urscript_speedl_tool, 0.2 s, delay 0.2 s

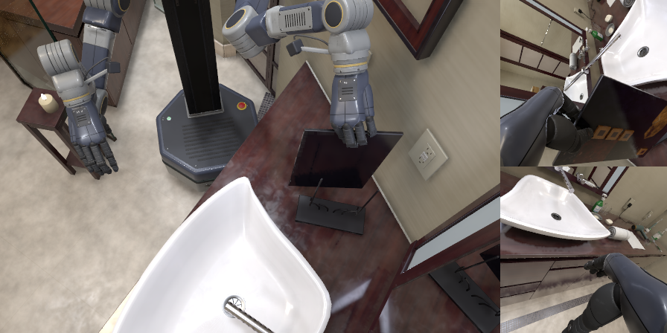R -344 852 467, 10 99 -5, 27 -8 -96, 96, tips 15 -12 123, 21 106 124, 4 106 125, -13 107 122, -28 104 102. L 202 682 402, 35 92 -16, 24 8 97, 1, tips 15 -38 124, 17 -54 126, 4 -53 125, -12 -52 120, -27 -49 108. Camera 1873, 0 90 44, 100 0 0

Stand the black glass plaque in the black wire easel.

speedl(in_tool([0.000, 0.000, 0.000, 0.00, 0.00, 0.00]), a=5) # right
rq_move(0) # right
set_thumb([0.000, 0.000, 0.000]) # right
set_index([0.000, 0.000, 0.000]) # right
set_middle([0.000, 0.000, 0.000]) # right
set_ring([0.000, 0.000, 0.000]) # right
set_little([0.000, 0.000, 0.000]) # right
speedl(in_tool([-0.050, -0.017, 0.011, 0.14, 0.01, 0.08]), a=5) # left
rq_move(255) # left
set_thumb([0.000, 0.000, 0.000]) # left
set_index([0.000, 0.000, 0.000]) # left
set_middle([0.000, 0.000, 0.000]) # left
set_ring([0.000, 0.000, 0.000]) # left
set_little([0.000, 0.000, 0.000]) # left
